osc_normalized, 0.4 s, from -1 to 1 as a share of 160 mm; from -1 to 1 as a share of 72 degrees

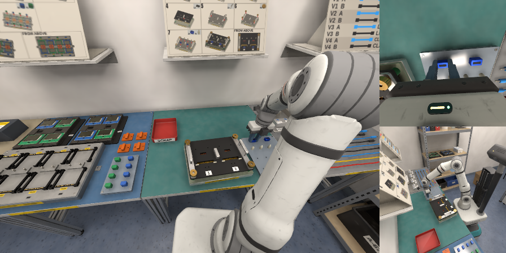R 478 -163 29, 0 0 -100, 17 -99 0, 25. Base. Camera 6 155 549, 73 4 -68, 6 -100 0

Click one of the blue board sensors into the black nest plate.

[-0.016, 0.022, 0.242, 0.000, 0.000, 0.000, 0.99, 0.000, 0.000, 0.000]
